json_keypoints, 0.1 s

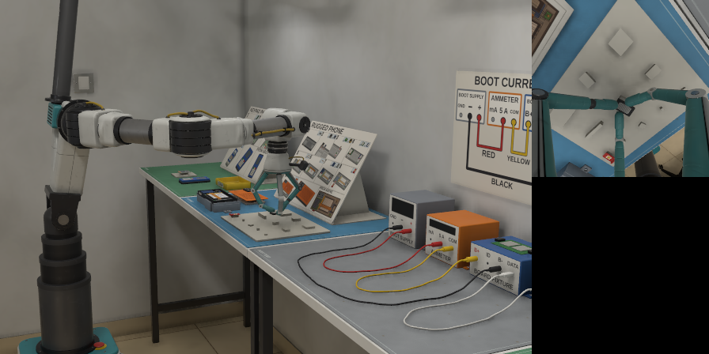R 575 -366 19, 0 1 -100, -98 -21 0, 15, tips 0 -11 166, 15 7 168, -13 6 168. Base. Camera -232 -2102 518, 40 90 -19, 91 -41 0
{"arm": {"points": [576.0, -366.7, 138.9, 592.7, -362.3, 18.8, 558.2, -369.7, 18.9], "thumb": [0.0, -11.3, 165.7], "index": [14.8, 6.6, 167.7], "middle": [-13.4, 5.7, 167.6]}, "base": [0.0, 0.0, 0.000]}

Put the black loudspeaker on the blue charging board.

{"arm": {"points": [575.5, -361.7, 145.3, 585.0, -358.8, 25.3, 564.6, -363.0, 25.4], "thumb": [0.0, -9.6, 164.8], "index": [7.9, 3.7, 163.9], "middle": [-6.6, 3.5, 164.2]}}
